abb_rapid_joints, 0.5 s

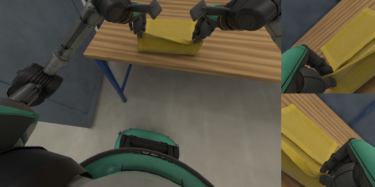R joints 67 43 -45 123 33 -84 48, 573 -112 93, 24 4 -97, 96 15 25, 0, tips 15 33 124, 21 48 125, 4 46 125, -12 47 122, -28 49 110. L joints 63 39 -41 123 31 -87 45, 571 107 94, 24 -4 -97, -96 16 -24, 0, tips 16 -39 126, 21 -52 126, 6 -54 127, -13 -46 121, -28 -49 109. Torso joints 136. Base. Head 12 50. Camera 185 16 347, 40 13 -91, 20 -98 -6
T_ROB_R: MoveAbsJ [67.2,43.3,-45.4,123.2,33.2,-84.1,48.3], vmax, fine, tool0;
T_ROB_R: g_MoveTo 0.0;
T_ROB_R: Set_thumb [14.9,32.9,123.7];
T_ROB_R: Set_index [21.1,48.3,125.0];
T_ROB_R: Set_middle [3.5,46.2,125.2];
T_ROB_R: Set_ring [-12.4,47.0,121.8];
T_ROB_R: Set_little [-27.6,49.3,109.6];
T_ROB_L: MoveAbsJ [63.3,39.4,-40.9,123.2,30.9,-86.7,44.6], vmax, fine, tool0;
T_ROB_L: g_MoveTo 0.0;
T_ROB_L: Set_thumb [15.6,-39.1,125.7];
T_ROB_L: Set_index [21.2,-52.5,125.9];
T_ROB_L: Set_middle [5.9,-53.5,127.2];
T_ROB_L: Set_ring [-12.9,-46.5,121.5];
T_ROB_L: Set_little [-28.0,-49.2,109.2];
Set_torso [136.4];
Set_base [0.0,0.0,0.0];
Set_head [12.0,50.1];

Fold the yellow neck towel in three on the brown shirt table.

T_ROB_R: MoveAbsJ [67.2,43.3,-45.4,123.1,33.3,-84.1,48.2], vmax, fine, tool0;
T_ROB_R: Set_thumb [20.9,73.2,102.5];
T_ROB_R: Set_index [18.1,24.4,111.6];
T_ROB_R: Set_middle [5.6,34.6,118.3];
T_ROB_R: Set_ring [-12.4,47.5,121.8];
T_ROB_R: Set_little [-27.5,49.3,109.6];
T_ROB_L: MoveAbsJ [63.3,39.4,-40.9,123.2,30.9,-86.7,44.5], vmax, fine, tool0;
T_ROB_L: Set_thumb [21.1,-86.0,98.0];
T_ROB_L: Set_index [19.1,-27.8,113.3];
T_ROB_L: Set_middle [4.9,-36.9,118.4];
Set_base [73.5,0.0,0.0];
